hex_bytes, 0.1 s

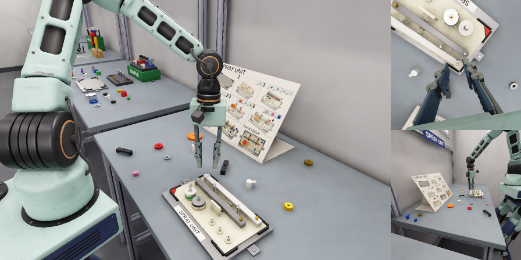R 30 426 611, -1 100 -7, -99 0 11, 32. Base. Camera 525, -1 47 88, 100 1 0

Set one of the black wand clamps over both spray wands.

6FC77A8077F07D289EC40800800800
